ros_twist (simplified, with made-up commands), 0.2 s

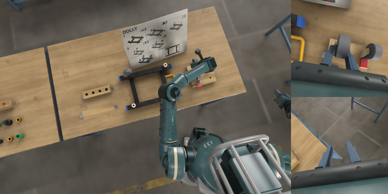R 393 -421 1060, 64 -25 -73, -36 -93 0, 38. L 595 27 948, 31 8 -95, 27 -96 0, 30. Base. Camera 196 344 1990, 17 0 -98, 2 -100 0

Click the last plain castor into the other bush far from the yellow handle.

right_twist: {linear: {x: 0.000, y: 0.000, z: 0.000}, angular: {x: 0.00, y: 0.00, z: 0.00}}
right_gripper: {position: 0.038}
left_twist: {linear: {x: 0.001, y: 0.005, z: 0.217}, angular: {x: 0.00, y: 0.00, z: 0.00}}
left_gripper: {position: 0.000}
cmd_vel: {linear: {x: 0.000, y: 0.000}, angular: {z: 0.00}}
